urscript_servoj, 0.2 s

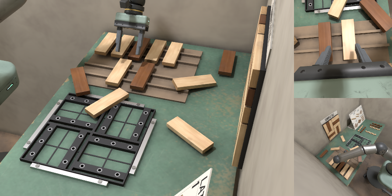R joints -19 49 31 66 -47 97 -40, 574 242 91, 0 -56 -83, -100 0 0, 62. Torso joints 405. Camera 954 -769 765, -23 74 -64, 96 29 -1
servoj([-0.3252, 0.8578, 0.5351, 1.1464, -0.8128, 1.6989, -0.6907])
rq_move(110)
set_torso([0.405])

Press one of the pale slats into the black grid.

servoj([-0.2692, 0.8282, 0.5679, 1.2498, -0.8246, 1.6534, -0.6535])
set_torso([0.404])
